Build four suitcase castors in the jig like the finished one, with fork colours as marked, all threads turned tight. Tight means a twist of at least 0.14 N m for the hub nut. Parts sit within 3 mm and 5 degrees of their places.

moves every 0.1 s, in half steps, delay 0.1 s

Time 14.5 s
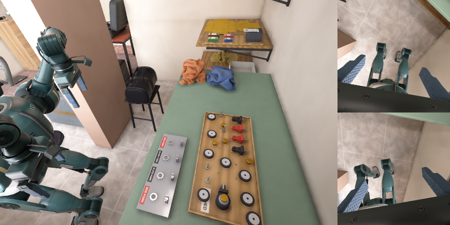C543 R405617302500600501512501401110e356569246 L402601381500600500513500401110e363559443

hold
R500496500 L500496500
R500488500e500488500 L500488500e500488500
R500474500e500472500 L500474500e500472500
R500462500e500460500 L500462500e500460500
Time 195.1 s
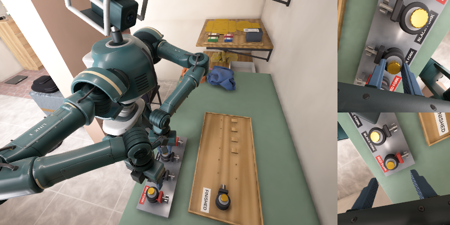C543 R478637305500600500588500453067e407575279 L488661350501600501400501506035e528586408

L500498500
L500480500
L500458500500500500531
L500444500
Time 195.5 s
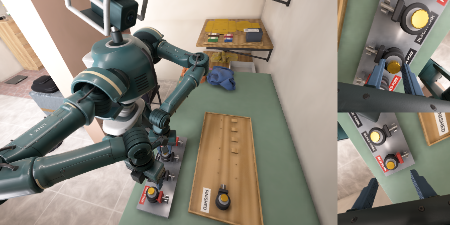C543 R478637305500600500588500453067e407575279 L488660350501600501400501506035e528586408

L500442500
L500440500
L500440500
L500440500
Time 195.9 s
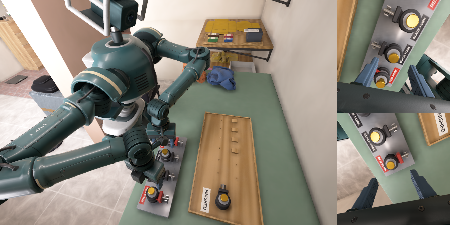C543 R478637305500600500588500453067e407575279 L488648349501600501400501505065e529580409

L500446500
L500466500
L500486500
hold
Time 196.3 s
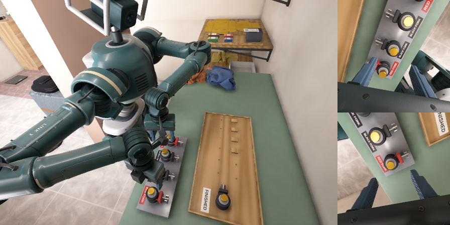C543 R478637305500600500588500453067e407575279 L488637350501600501400501505066e530574410

hold
L500502500
hold
hold
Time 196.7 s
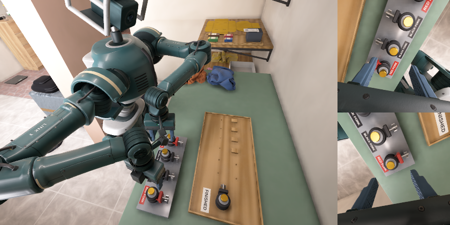C543 R478637305500600500588500453067e407575279 L488637349501600501400501505066e530574410

hold
hold
hold
hold
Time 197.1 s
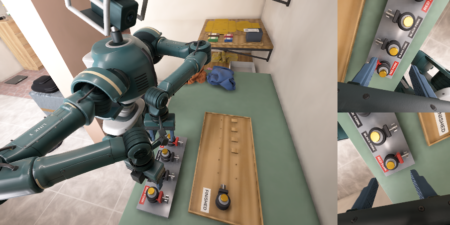C543 R478637305500600500588500453067e407575279 L488637349501600501400501506066e530574410

done
